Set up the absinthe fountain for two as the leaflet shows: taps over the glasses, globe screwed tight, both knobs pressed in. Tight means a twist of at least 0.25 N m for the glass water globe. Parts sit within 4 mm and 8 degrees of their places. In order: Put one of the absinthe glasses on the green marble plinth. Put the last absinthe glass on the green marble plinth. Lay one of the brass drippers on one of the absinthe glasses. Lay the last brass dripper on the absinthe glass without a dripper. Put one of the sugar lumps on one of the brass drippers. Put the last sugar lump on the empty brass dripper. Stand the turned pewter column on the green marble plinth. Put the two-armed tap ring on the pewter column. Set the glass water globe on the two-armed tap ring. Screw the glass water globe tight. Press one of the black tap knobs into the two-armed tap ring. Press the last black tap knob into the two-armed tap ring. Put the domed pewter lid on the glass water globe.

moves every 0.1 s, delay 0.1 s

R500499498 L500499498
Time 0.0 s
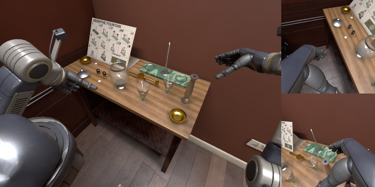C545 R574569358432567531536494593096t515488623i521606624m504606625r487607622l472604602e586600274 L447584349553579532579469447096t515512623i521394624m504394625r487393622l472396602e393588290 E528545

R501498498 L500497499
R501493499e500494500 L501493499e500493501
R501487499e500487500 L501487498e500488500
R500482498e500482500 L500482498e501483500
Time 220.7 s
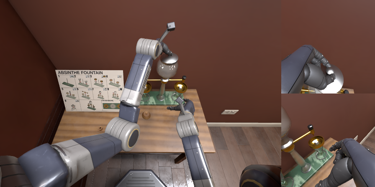C554 R550654347466570563588500547065t515493624i515601625m506544574r490540566l479539559e551630224 L537603392571567523533497405007t516469624i515439625m507455562r489457556l478458551e485607291 E500554

hold
L498500498
Lt502480493i504521491
Lt500493498i501507498
Lt500501500i500499500
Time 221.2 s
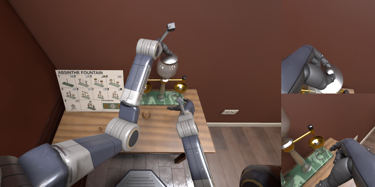C554 R550654347466570563588500547065t515493624i515601625m506544574r490540566l479539559e551630224 L537603392571567523533498406007t516469624i516439625m507455562r489457556l478458551e485608291 E500554

Lt500502500i499498500
Lt500502500i499497500
Lt500503500i500497500
Lt500511500i500489500m500501505r500500503l501502503
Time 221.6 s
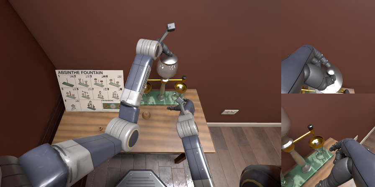C554 R551654347466570563588500547065t515493624i515601625m506544574r490540566l479539559e552630225 L537603392571567522533497406012t516472624i515435626m507455562r489457556l478458551e485608291 E500554

Lt500509500i500490500m500501504r500501504l500501503
Li500493500m500501508r500502507l501502505
Lm500501507r500501504l500501503
Lm499500506r500499503
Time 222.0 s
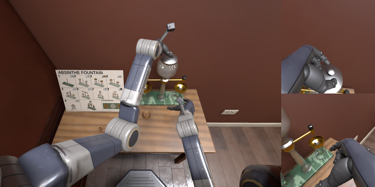C554 R551654347466570563588500547065t515493624i515601625m506544574r490540566l479539559e552630225 L537603392571567522533497406025t516481624i515425626m507456569r490459562l478460555e485608291 E500554

Lr500500502l500500502
Lm500500502
Lm500500501r500500502
Lr500500502l501500502
L498499498
L495495497r500501501
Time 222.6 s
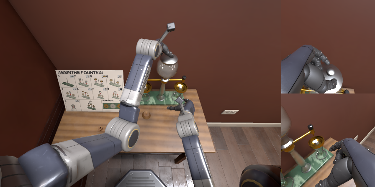C554 R551654347466570563588500547065t515493624i515601625m506544574r490540566l479539559e552630225 L537603392571567523533497405026t516481624i515425626m506457574r490459565l478461559e485608291 E500554

L489490495
L481484492500499500500
L474483488500498500500t500504500i500496499
L468496482500496500500t500512500i500488499
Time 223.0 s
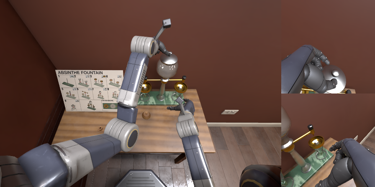C554 R551654347466570563588500547065t515493624i515601625m506544574r490540566l479539559e552630224 L531598390571567524534497406026t516482624i515425626m506457574r490460566l479461559e484608290 E500554

L465511476500493500500t500520500i500480500
L465520473500492501500t500522500i500479500
L465524473500491501500i500486500
L465525473499490501500
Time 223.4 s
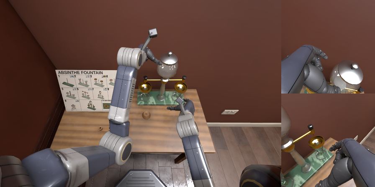C554 R551653347466570563588500547065t515493624i515601625m506544574r490540566l479539559e552630225 L515603381567567531544498410059t515504625i515402625m506457574r490460566l479461559e479617283 E500554

L466525473499491501500
L466525473500491501500
L465525473500491501500
L466525473499491501500
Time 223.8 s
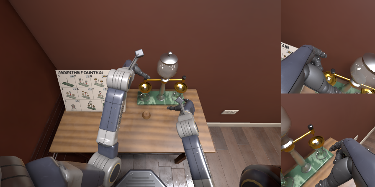C554 R551654347466570563588500547065t515493624i515601625m506544574r490540566l479539559e552630225 L500615369561568540556498417065t515508624i515399625m506457574r490460566l479461559e469628268 E500554

L466525474499490501500
L466525474500491501500
L466525473500491502500
L466524473499491501500
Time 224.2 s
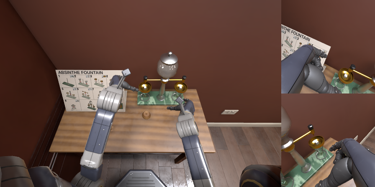C554 R551653347466570563588500547065t515493624i515601625m506544574r490540566l479539559e552630225 L484626359553569548568499426065t515508624i515399625m506457574r490460566l479461559e455633253 E500554

L468523475500491501500
L474518480500493501500
L483512486500495501500
L492507493
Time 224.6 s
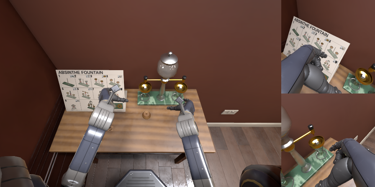C554 R551653348466570563588500547065t515493624i515601625m506544574r490540566l479539559e552630225 L472635349546570554576500435065t515508624i515399625m506457574r490460566l479461559e440633239 E500554

L498502497
L500500499
hold
hold
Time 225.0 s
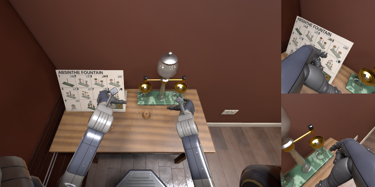C554 R551654348466570563588500547065t515493624i515601625m506544574r490540566l479539559e552630225 L470636348545570555577500436065t515508624i515399625m506457574r490460566l479461559e437632237 E500554

hold
hold
hold
hold
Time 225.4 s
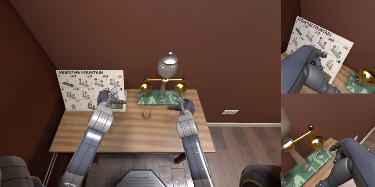C554 R551653348467570563588500547065t515493624i515601625m506544574r490540566l479539559e552630225 L470636348545570555577500436065t515508624i515399625m506457574r490460566l479461559e438632237 E500554

hold
hold
